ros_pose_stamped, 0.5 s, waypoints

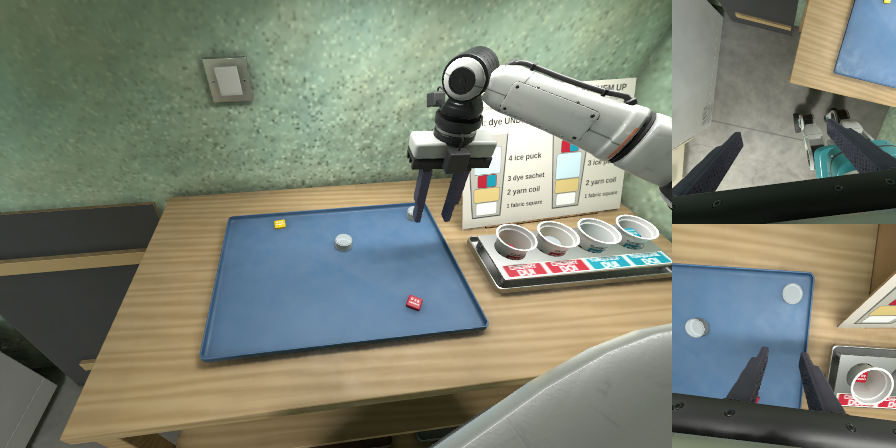R 453 -419 97, -1 0 -100, -44 -90 1, 47. L 341 278 426, 0 0 -100, 0 -100 0, 128. Base. Head -28 43. Camera 143 -39 492, 65 -34 -68, -47 -88 0
right_pose: {position: {x: 0.4532, y: -0.4191, z: 0.0967}, orientation: {x: 0.974, y: -0.227, z: -0.003, w: 0.003}}
right_gripper: {position: 0.0469}
left_pose: {position: {x: 0.3415, y: 0.2783, z: 0.4260}, orientation: {x: -1.000, y: -0.001, z: -0.001, w: 0.000}}
left_gripper: {position: 0.1280}
base: {forward: 0.0000, left: 0.0000, turn_left: 0.000}
head: {pan: -0.489, tilt: 0.751}

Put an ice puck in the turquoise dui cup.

right_pose: {position: {x: 0.5379, y: -0.2658, z: 0.0608}, orientation: {x: 0.971, y: -0.240, z: -0.002, w: 0.000}}
left_pose: {position: {x: 0.3416, y: 0.2785, z: 0.4259}, orientation: {x: -1.000, y: -0.001, z: -0.001, w: 0.000}}
head: {pan: -0.488, tilt: 0.751}
